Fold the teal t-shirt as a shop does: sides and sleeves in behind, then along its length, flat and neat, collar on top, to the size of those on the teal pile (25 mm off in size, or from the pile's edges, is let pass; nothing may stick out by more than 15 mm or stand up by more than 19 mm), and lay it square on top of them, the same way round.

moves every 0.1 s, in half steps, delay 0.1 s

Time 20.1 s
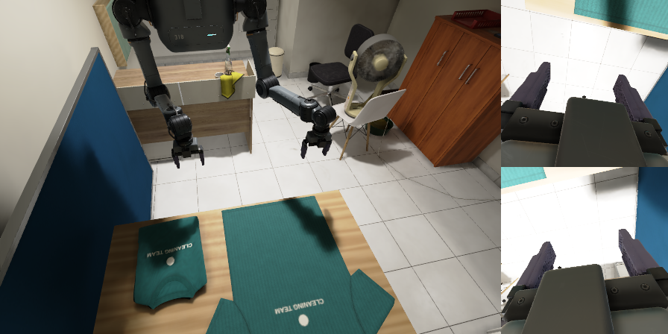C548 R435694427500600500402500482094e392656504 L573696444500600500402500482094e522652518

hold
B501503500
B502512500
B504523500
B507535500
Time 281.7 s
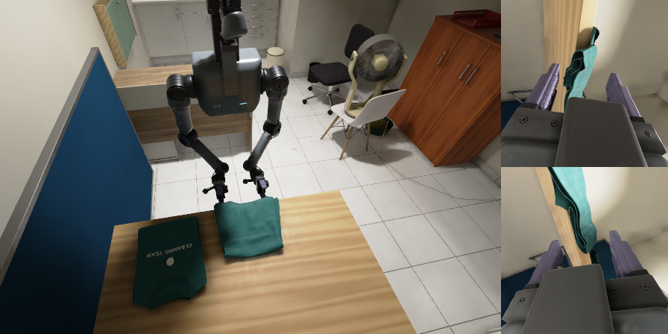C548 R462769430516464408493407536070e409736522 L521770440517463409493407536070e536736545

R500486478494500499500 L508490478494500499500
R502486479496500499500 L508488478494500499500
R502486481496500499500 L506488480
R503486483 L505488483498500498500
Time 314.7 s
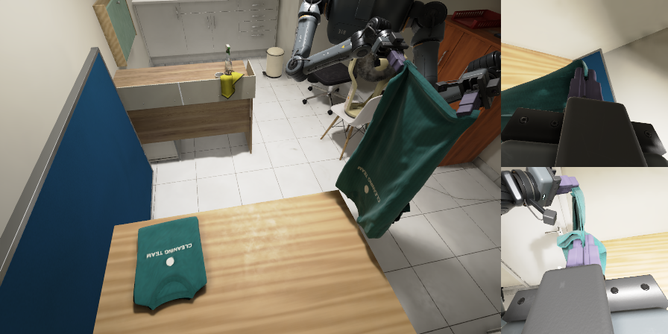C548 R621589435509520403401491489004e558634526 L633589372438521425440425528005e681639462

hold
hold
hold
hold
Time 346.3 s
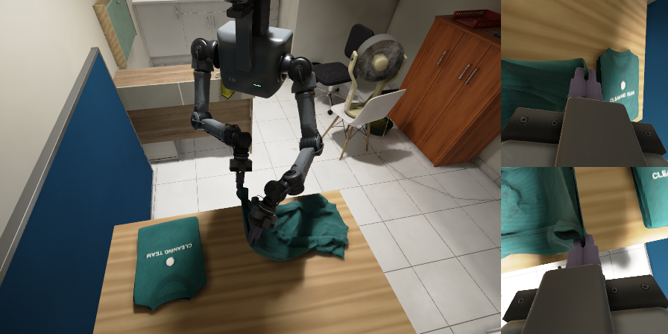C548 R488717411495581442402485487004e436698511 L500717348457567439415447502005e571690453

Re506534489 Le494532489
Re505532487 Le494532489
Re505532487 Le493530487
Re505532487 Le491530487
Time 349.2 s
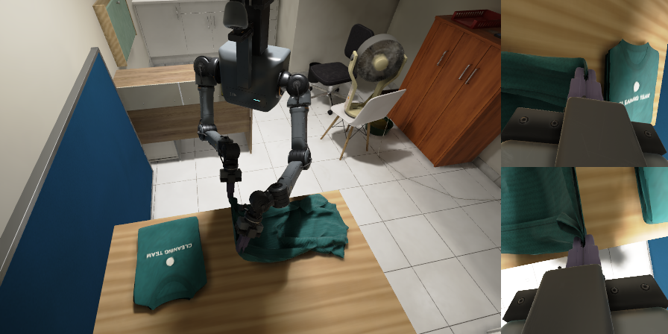C548 R476732409497587450402488485004e442719512 L488732345464576446411455495005e557703443

R468540492508500498500 L468540494507500493500
R468538492508500498500 L468540494507498493500
R466540495508500498500 L466540493509498492500
R466542493508500498500 L464540493509500492500
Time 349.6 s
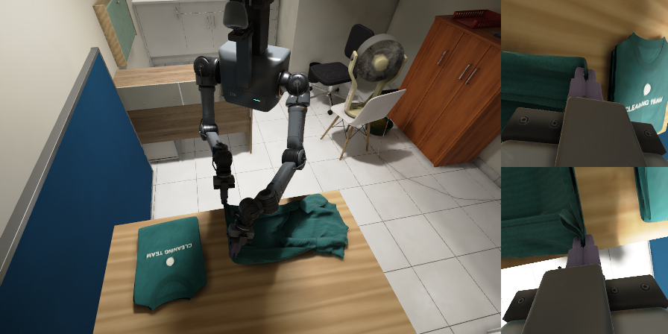C548 R469740407498590456402490484004e444720514 L480741344469581451408461493005e549699440

R466540493508498498500 L464540493509500494500
R466538493508498500500 L468538492509498494500
R468536494508500498500 L470536494509498492500
R472532493506500499500 L473532495507500493500
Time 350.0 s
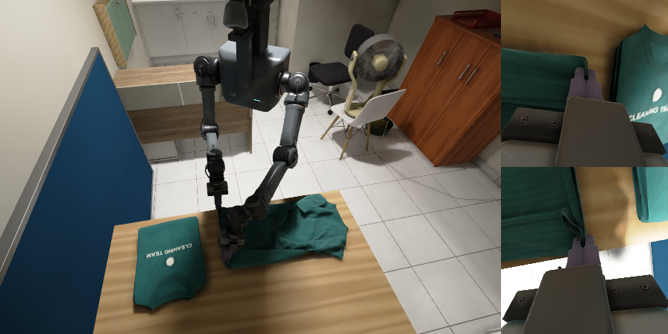C548 R461750406499592462402492483004e445720514 L473750342474586457406466489005e538692437

R476528495506500499500 L477526497505500495500
R483518497 L485520497
R491510498502500500516 L491512498502500498516
R496506501
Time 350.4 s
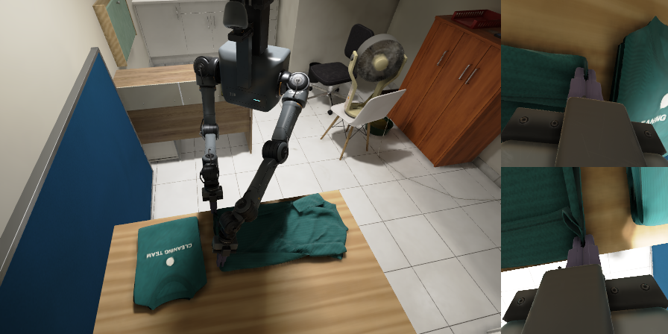C548 R456756405500594465402494483004e445720513 L468756341477589460405470488005e527681435

hold
R500500500
hold
hold
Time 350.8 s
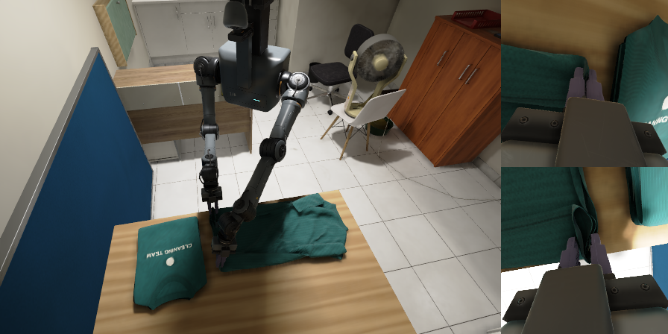C548 R455756405500594466402494483020e445720513 L467756341478589460405471488013e524679435

R500500500500500500520 L498500500500500500520
R494500499 L494500499
R487500498500500500511 L489498496500500500511e478480500
R483496497 L482494493e475484505
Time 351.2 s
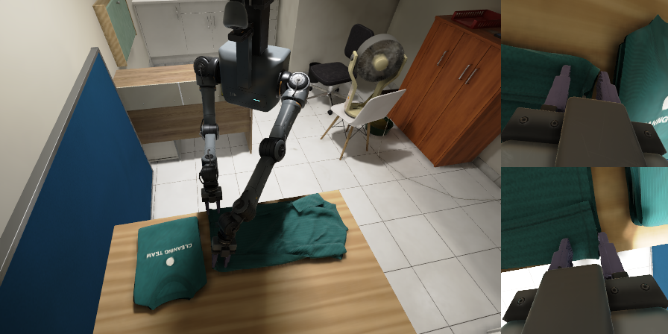C548 R455757405500594466402494483040e445720513 L467756341478589460405471488041e523678435

R483492497 L483492497
R489490498 L488492502e495506505
R496488499 L494488501e507520505
R498480500 L495480503e513528505
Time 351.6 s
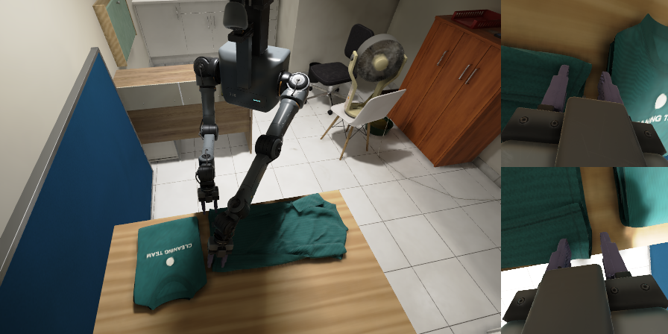C548 R452755404500594466402494483045e444720512 L463755341478589460405471488045e519676436

R495472503500500500504 L491468504500500500505
R491464506 L487460507
R487460509500500500505 L487454509
R486460509498500502500 L492452512496500503500
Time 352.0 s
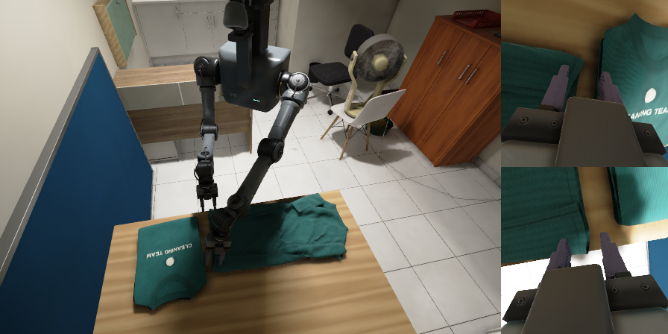C548 R450749405500594466402494483045e445719512 L461748342478589460405471488045e522682437

R486464511496500503500 L497452515495500503500
R487466515495500503500 L500454518493500504500
R485468517493502504500 L495452517491500506500
R484468520493502504500 L496454519491500506500
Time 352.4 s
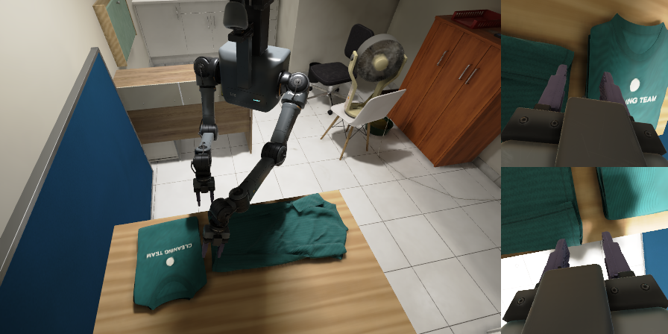C548 R447740408499593463402492483050e443720513 L460737345476587457406468489050e527691440

R482468522493500504500 L496454521491500506500
R480470524493500504500 L499454523491500504500
R479470529493500504500 L497454525493500504500
R478472531493500506500 L495454527493500506500
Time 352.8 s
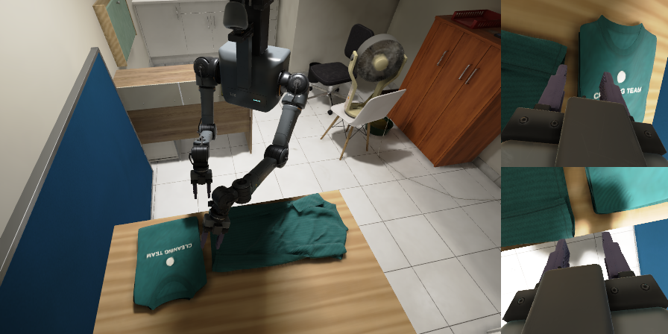C548 R443733413496591458402488484050e441723518 L460727350472582451407464492050e531699444

R478476531493502506500 L495456526491500506500
R481478528493502504500 L497462525493500504500
R485484526495500503500 L500468520495500503500
R488488519496500503500 L499478515496500503500
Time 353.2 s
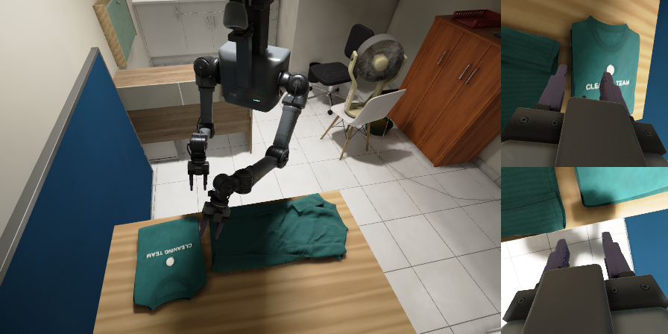C548 R439728420493588453402484486050e438725524 L459717356469578446409460494050e532703448

R492494512 L500488508496500501500
R497496505 L499494504498500500500
hold
hold
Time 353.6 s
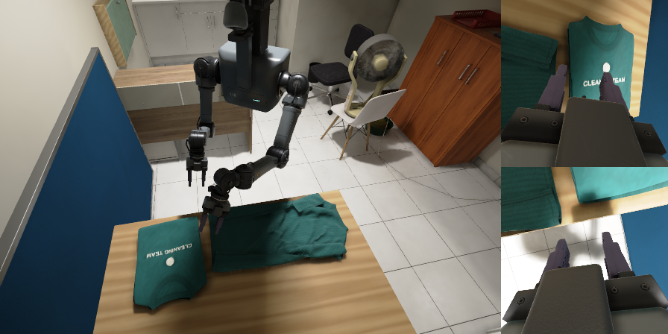C548 R437726423491587451402483486050e437726526 L459714358468577444409459495050e532705449

hold
hold
B497505501
B492513502
R504502501 B487521502
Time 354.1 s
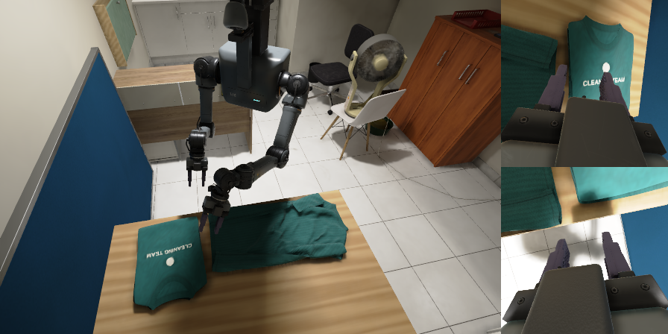C548 R437726423491587451403482486050e438726526 L459713358468576444409458495050e533705450

B482530503
B477537505
B473543506
B470549506
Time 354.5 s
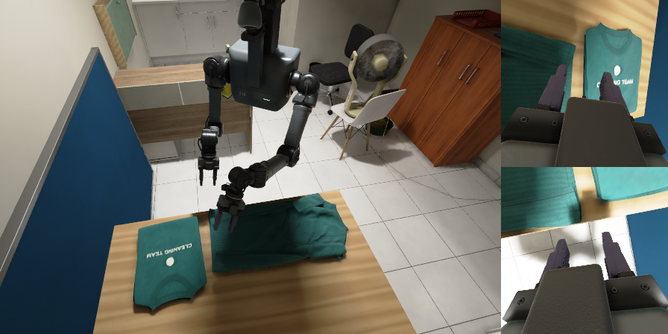C548 R453726424492587451403483485050e452726528 L476713360469577444409459494050e549705452

B468553506
B467555507
B465556507
R500500500 B465555507
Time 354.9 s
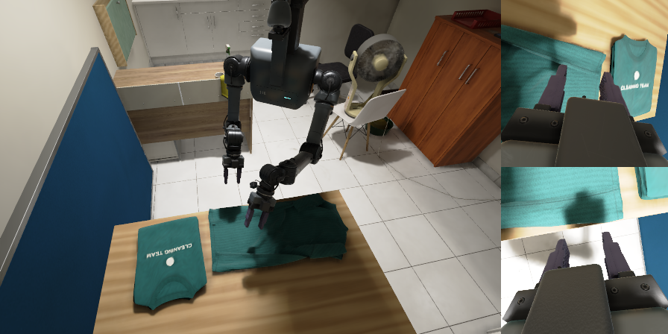C548 R483726427493587451403483483050e479726530 L507713363470577443409459492050e577705457

B467553507
B469550506
B472546505
B476540505
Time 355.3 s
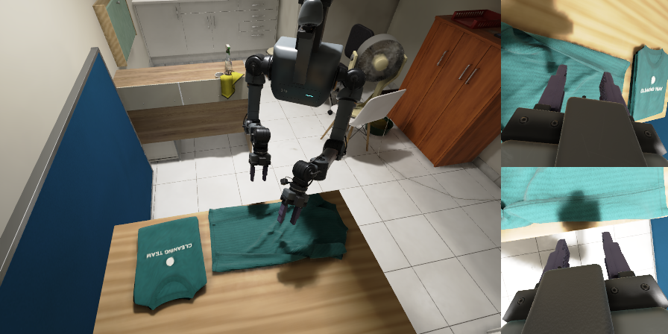C548 R513726431494587451403483481050e507726534 L539714367471577442409459490050e607705463

B480533504
B484526503
B489517502
B495508501
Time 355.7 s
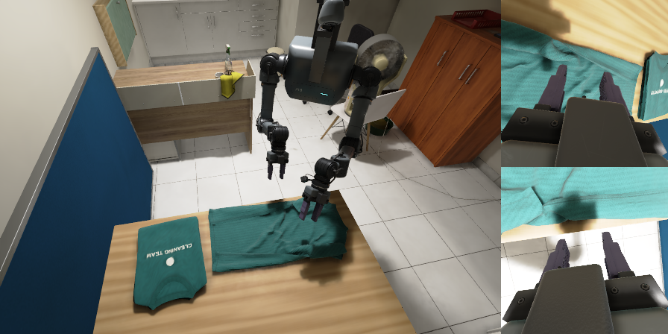C548 R533726434495587451404483480050e525726537 L559714370472577442410459489050e626705466

hold
hold
hold
hold
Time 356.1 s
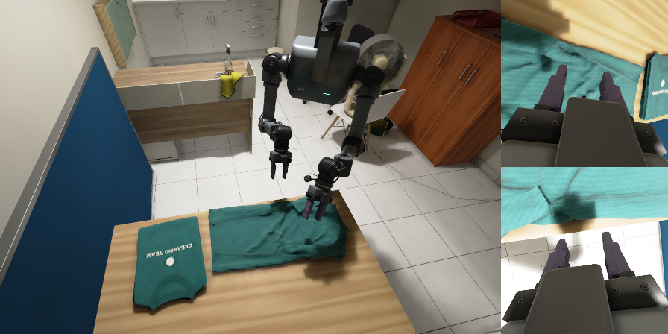C548 R534726434495587451404482480050e528726537 L561713371472576442410458489050e628705467

hold
hold
hold
R506502499 L504504499
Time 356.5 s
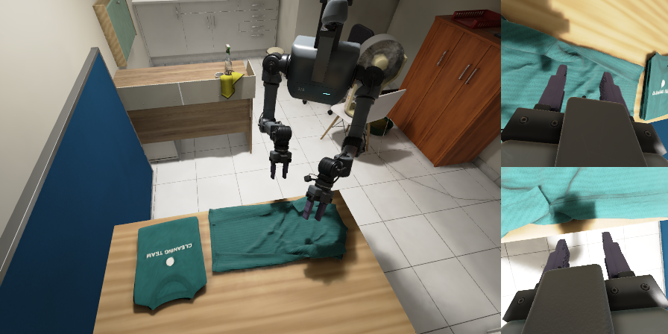C548 R535726434495587451404483480050e528726537 L561713371472577442410459489050e628705467

R514504497500500500494 L507508496500500500494
R522508496500500498500 L513512493
R529512494502502498488 L516516491500502498488
R541514492502502498500 L522522487
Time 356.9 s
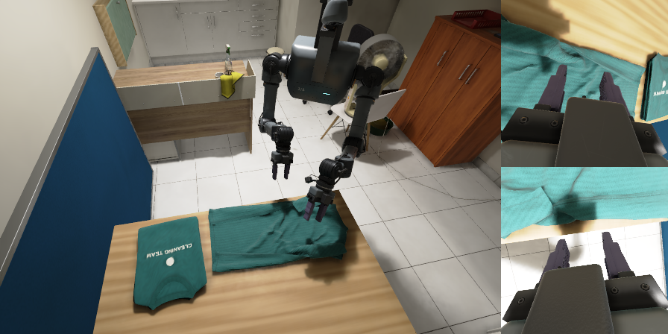C548 R537727433495587451404483480050e527726537 L563715370472577442410459489050e629705467

R547516490502500498481 L525524485502502498484
R549518492501500496500 L528526486
R549518490499502496494 L526526487500502498494
R549516490500502498500 L526528487
